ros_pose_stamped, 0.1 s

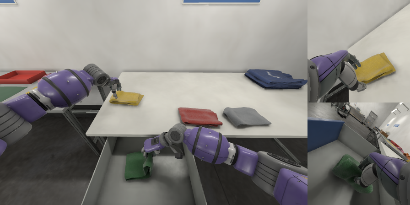R 418 18 723, 0 9 -100, 0 100 9, 7, tips 17 37 123, 24 60 125, 6 59 124, -10 43 56. L 711 228 923, 14 0 -99, -99 0 -14, 54, tips 15 -12 124, 24 -81 125, 6 -82 126, -10 -40 66. Base. Head 0 40. Camera 182 0 1289, 76 0 -65, 0 -100 0
right_pose: {position: {x: 0.4177, y: 0.0181, z: 0.7230}, orientation: {x: -0.001, y: -0.999, z: -0.044, w: 0.001}}
right_gripper: {position: 0.0069}
right_thumb: {thumb_x: 0.0171, thumb_y: 0.0374, thumb_z: 0.1230}
right_index: {index_x: 0.0242, index_y: 0.0596, index_z: 0.1253}
right_middle: {middle_x: 0.0056, middle_y: 0.0591, middle_z: 0.1244}
right_ring: {ring_x: -0.0098, ring_y: 0.0434, ring_z: 0.0556}
left_pose: {position: {x: 0.7111, y: 0.2276, z: 0.9227}, orientation: {x: -0.704, y: 0.707, z: -0.048, w: 0.049}}
left_gripper: {position: 0.0544}
left_thumb: {thumb_x: 0.0148, thumb_y: -0.0121, thumb_z: 0.1244}
left_index: {index_x: 0.0237, index_y: -0.0813, index_z: 0.1253}
left_middle: {middle_x: 0.0059, middle_y: -0.0819, middle_z: 0.1257}
left_ring: {ring_x: -0.0100, ring_y: -0.0404, ring_z: 0.0662}
base: {forward: 0.0000, left: 0.0000, turn_left: 0.000}
head: {pan: 0.001, tilt: 0.701}

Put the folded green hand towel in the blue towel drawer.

right_pose: {position: {x: 0.4177, y: -0.0008, z: 0.7111}, orientation: {x: -0.001, y: -0.999, z: -0.049, w: 0.001}}
right_gripper: {position: 0.0000}
right_thumb: {thumb_x: 0.0178, thumb_y: 0.0544, thumb_z: 0.1166}
right_index: {index_x: 0.0220, index_y: 0.0480, index_z: 0.1210}
right_middle: {middle_x: 0.0057, middle_y: 0.0504, middle_z: 0.1202}
right_ring: {ring_x: -0.0098, ring_y: 0.0435, ring_z: 0.0556}
left_pose: {position: {x: 0.7111, y: 0.2275, z: 0.9227}, orientation: {x: -0.704, y: 0.707, z: -0.048, w: 0.049}}
left_thumb: {thumb_x: 0.0149, thumb_y: -0.0124, thumb_z: 0.1245}
left_index: {index_x: 0.0237, index_y: -0.0816, index_z: 0.1248}
left_middle: {middle_x: 0.0061, middle_y: -0.0816, middle_z: 0.1250}
left_ring: {ring_x: -0.0100, ring_y: -0.0402, ring_z: 0.0654}
base: {forward: -0.0001, left: 0.0000, turn_left: 0.000}
